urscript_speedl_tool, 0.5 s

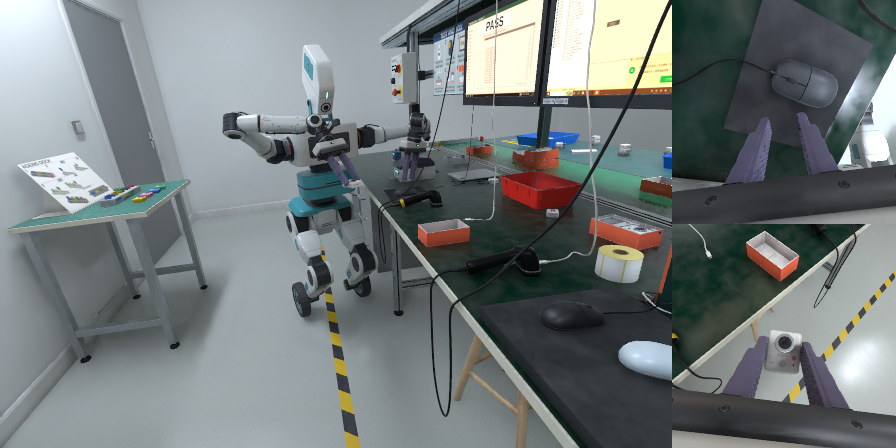R 25 285 1188, 44 76 -48, -73 0 -68, 44. L 303 386 1558, -19 98 0, -83 -16 -54, 36. Base. Camera 1207, -4 35 94, 99 10 0

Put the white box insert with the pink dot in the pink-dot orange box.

speedl(in_tool([0.000, 0.000, 0.000, 0.00, 0.00, 0.00]), a=5) # right
rq_move(187) # right
speedl(in_tool([0.048, -0.262, -0.040, 0.07, 0.13, 0.18]), a=5) # left
rq_move(184) # left
set_base([0.000, 0.000, 0.000])
